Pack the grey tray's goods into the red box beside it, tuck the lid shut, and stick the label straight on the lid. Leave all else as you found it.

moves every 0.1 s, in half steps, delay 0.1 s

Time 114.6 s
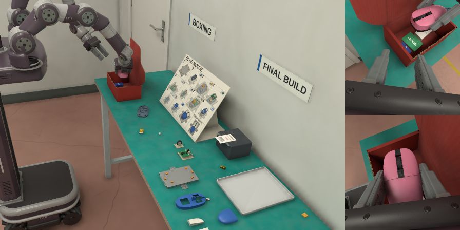C531 R443692684484574565597500524061e411598621 L413682707572564474466500406048e353580708

hold
L499498498
hold
R498502499
R498520501500498500500
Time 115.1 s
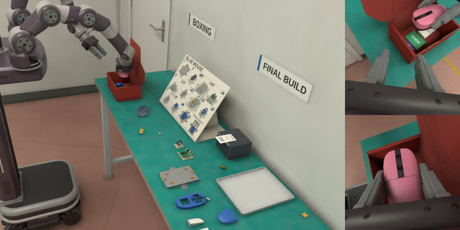C531 R444692685482574565596500527061e411600623 L411682709573564476469500405048e351579709

R497542503500494500500
R497556503
R498562499
R499558498
R497550497
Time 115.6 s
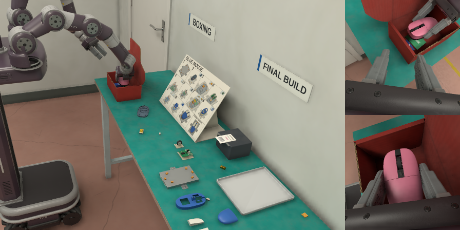C531 R443706686480574564596501530061e414611625 L411682709573564476469500405048e351579709

R498534499
R498522499501500498509
R499510498
hold
hold
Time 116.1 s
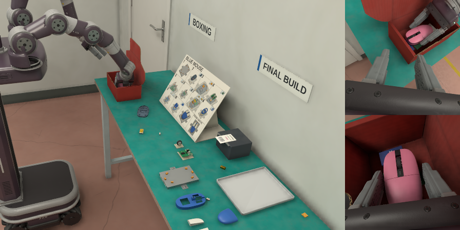C531 R443714686480574564596500530070e415619625 L411682709573564476469500405048e351579709

hold
hold
R498476499
R498452499
R499426498
R497406495500500500497 L500496500502500501497
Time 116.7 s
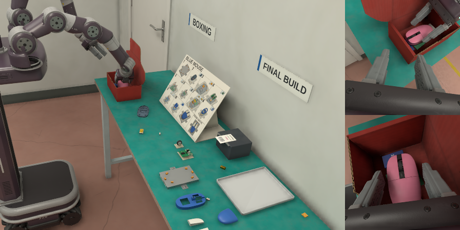C531 R443707686481574564596500529070e414614625 L411682709573564476469500405048e351579709

R498406480498504501500 L515490505503504503500
R500420460498506501497 L532482512504508507500
R502440432496510501500 L549476519507514512500
R504458409494514500497 L562468523507518517500
R509464407493516502500 L566466524509518517500
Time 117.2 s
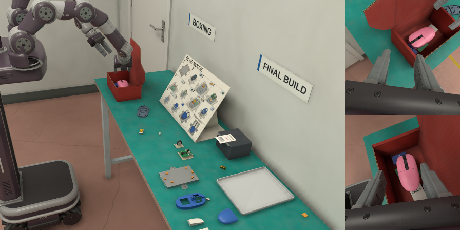C531 R444686675486576564598500522061e410593618 L420678712566570472461501408045e354577709

R516466411493516502497 L565466526510518516500
R529466425492516500500 L565464526508518515500
R543464440492518500497 L563466525508518515500
R558462453492518500500 L549474523507514512500
R570462463492518500497 L533482514505510510500
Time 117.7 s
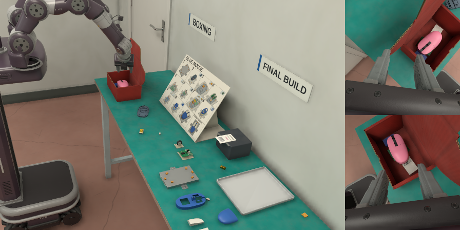C531 R452676655496580560600501506055e408581606 L438669720548582469445501416045e365576710

R580462472492520500500 L517488507
R583464481492518500497
R571470488494516498500
R552476493494512498497 L498498499500500500500
R526486497
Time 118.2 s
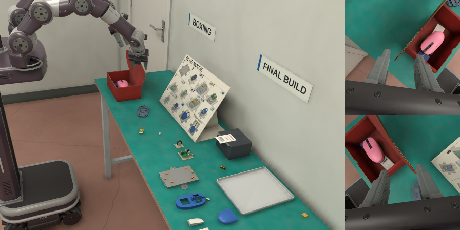C531 R473667649505583555599501489046e412581603 L442668721545584469442500418045e368578710

hold
hold
R498498499
R499502502 L499502498
R501518511500504500500 L506518493500498500500
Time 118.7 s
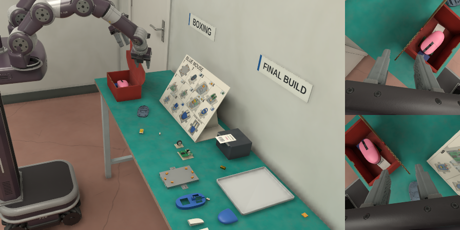C531 R476666649506584554599500488046e414582603 L442668721544584469442500418045e368578710

R501536519500506500500 L514534489
R501542525 L519542487500498500500
R503540526501500498497 L519542485501498498497
R501534523501500498500 L517534486
R499526516500502500497 L510526486500498500497
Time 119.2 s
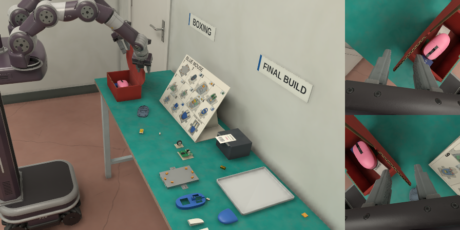C531 R477676655507584554599500486043e416588607 L447678718545584469444500417042e373585710

R493512504500512500500 L499512489500488500500
R485502495501522498497 L485502493501478498497
R478496491501526498500 L480496492501474498500
R477496493500528500497 L478496489500474500497
R478498496500526500500 L481498488500474500500
